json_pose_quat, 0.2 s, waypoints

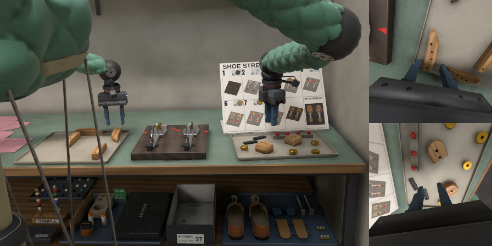R 852 -375 92, 0 0 -100, -77 -64 0, 33. L 781 242 66, 0 0 -100, -39 92 0, 48. Base. Camera -509 -623 507, 88 38 -29, 38 -92 -5
{"right": {"position": [0.852, -0.375, 0.092], "rotation": [0.001, -0.905, 0.424, 0.002], "gripper": 0.033}, "left": {"position": [0.781, 0.242, 0.066], "rotation": [0.000, -0.199, 0.980, -0.001], "gripper": 0.048}, "base": [0.000, 0.000, 0.000]}

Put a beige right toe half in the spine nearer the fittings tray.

{"left": {"position": [0.782, 0.243, 0.042], "rotation": [0.001, -0.198, 0.980, -0.001]}}
